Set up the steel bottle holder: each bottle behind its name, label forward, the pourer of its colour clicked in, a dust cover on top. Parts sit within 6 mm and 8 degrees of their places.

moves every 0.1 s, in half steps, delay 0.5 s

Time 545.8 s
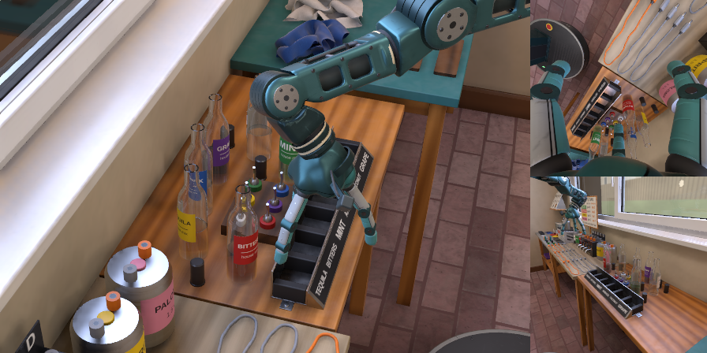C537 R523723502500600500403500523148t500416653i573542653m427542653e563645532

hold
R500494500
R500480500e500480500
R500464500e500464500
R502452500e500452500
R502448500e500450500
R500452500e500454500
R500462500e500460500
R500474500e502474500
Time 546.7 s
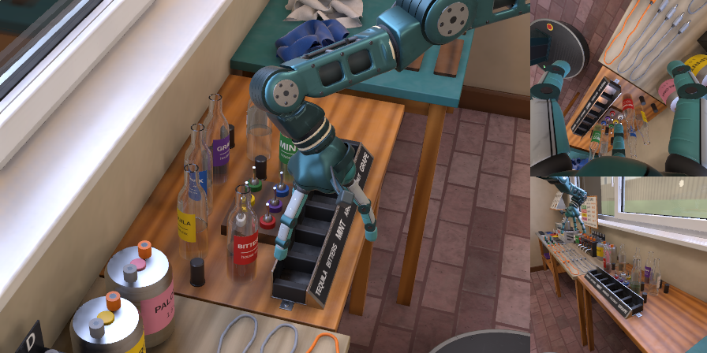C537 R523717502500600500403500523148t500416653i573542653m427542653e563640532

Re504492501
R500498500
hold
hold
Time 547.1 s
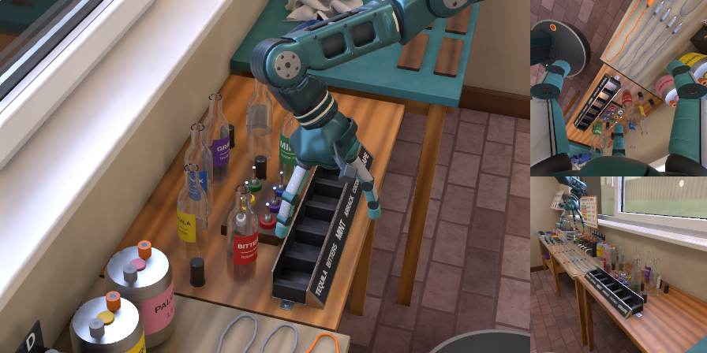C537 R523708502500600500403500523148t500416653i573542653m427542653e563630532

hold
R491506512501510502500t500503500i497498500m503498500
R480516524501520502500t500509500i493496500m507496500
R471524534503528503500t500512500i490494500m510494500
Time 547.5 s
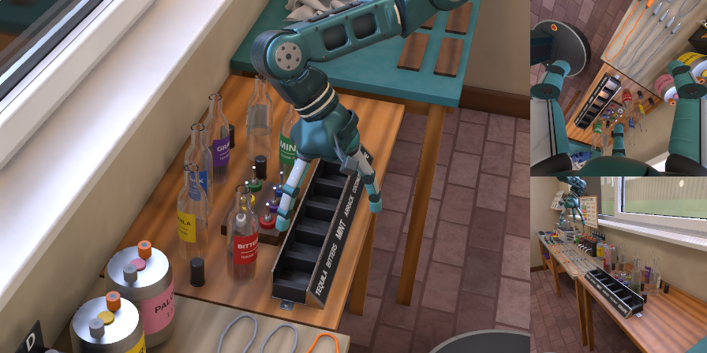C537 R523707502500600500403500523148t500416653i573542653m427542653e563629532

R464530543503534505500t500510500i491495500m509495500
R468528544503534505500t500507500i491495500m509495500e501562535
R475524541501530504500t500505500i491495500m509495500e510578535
R481524541501530504500t500505500i491495500m509495500e510568534
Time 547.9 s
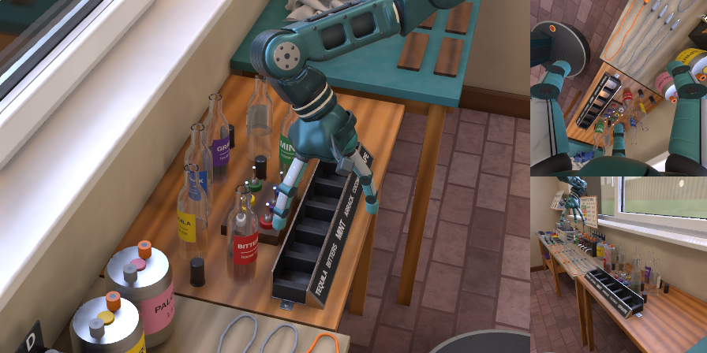C537 R520709505499600501405499532139t500422653i568539653m432539653e562631534

R485524544501534502500t500506500i491495500m509495500
R490524549501532502500t500507500i491495500m509495500
R493522550500528502500t500508500i490494500m510494500
R498522555498530501500t500508500i490494500m510494500
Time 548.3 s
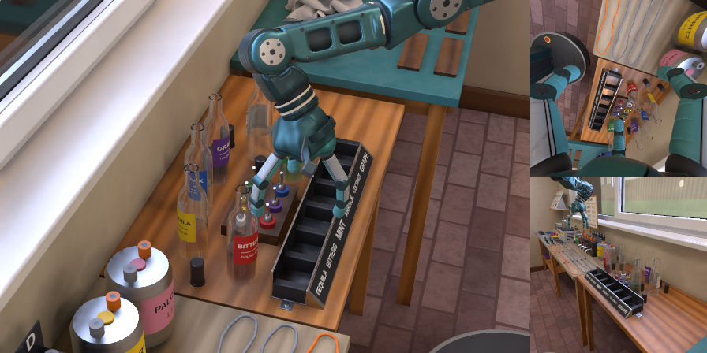C537 R514714514497600503415495552118t500431653i558533653m442533653e563644542

R503524569498534500500t500508500i490494500m510494500
R507524576498536500500t500508500i490494500m510494500
R510522581498538501500t500508500i489494500m511494500
R514520582498538501500t500510500i489494500m511494500
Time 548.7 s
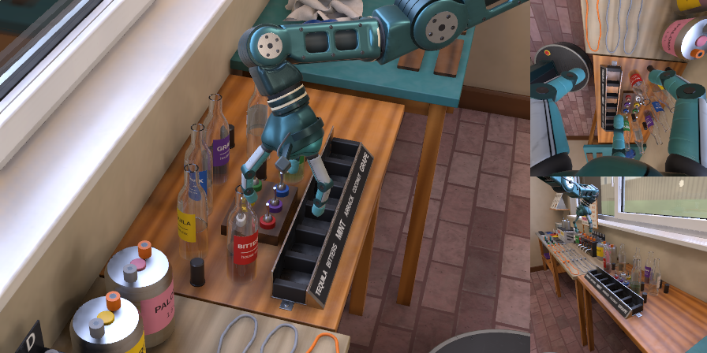C537 R511720525496600505432494573093t500441653i545526653m455526653e565656550

R518518585498538500500t500512500i495497500m505497500
R521516586498538500500t500512500i495497500m505497500
R525514587498538500500t500513500
R529510588498536500500t500504499i493496498m507496498
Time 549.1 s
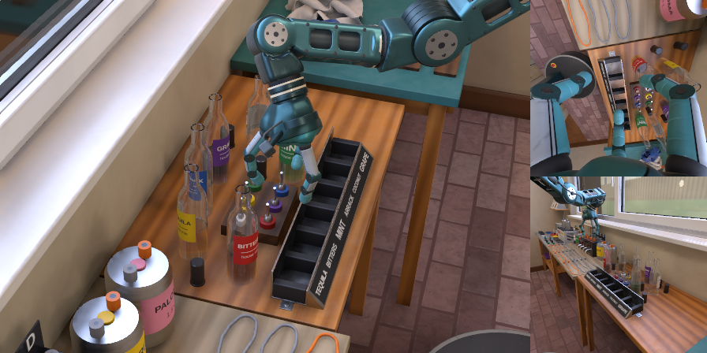C537 R513724540497600504452495587071t500449653i535520653m465520653e572669561

R531508588498536500500t500511496i483490493m517490493
R533506589498538500500t500502500i499499500m501499500
R533506589499538498500t500509498i494496498m506496498
R533506589499538498500t500499502i509505503m491505503
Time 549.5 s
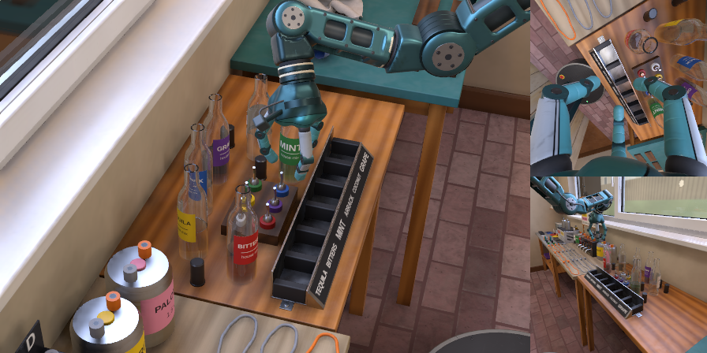C537 R518728561498600502482498598048t500466653i527516653m473516653e580680571

R533506589498538500500
R530504578500532500500
R523502562500526498500
R515500539500518498500
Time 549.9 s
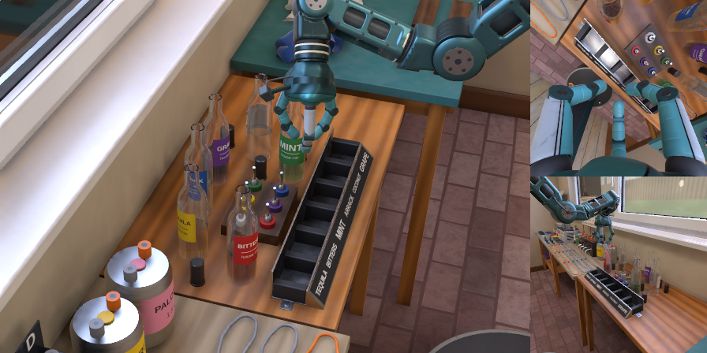C537 R526729581499600501511499599032t500472651i519511650m481511650e589686580

hold
R500502502
hold
hold
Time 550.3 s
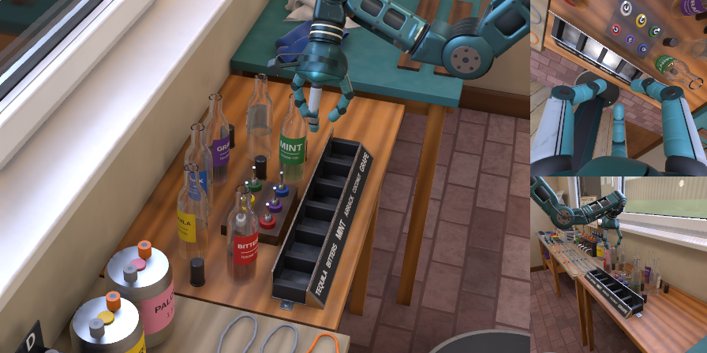C537 R531730596500600500532500595043t500470653i526515652m474515652e596689587

B504500497
B514500488
R498500500 B528499476
R493504502 B541499465
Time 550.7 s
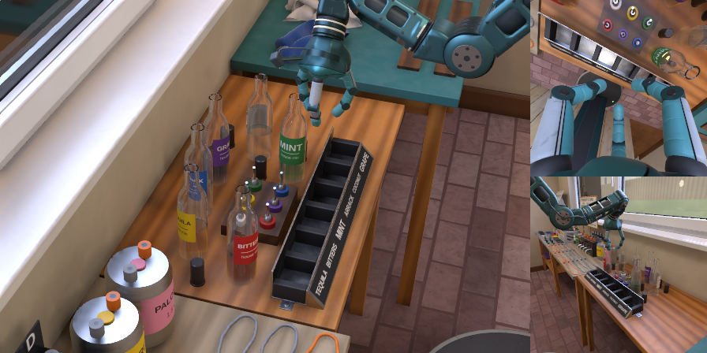C537 R532730598500600500535500594044t500470653i526515652m474515652e596689588

B551498458
R492506506 B557498452
B559497451
B555498454
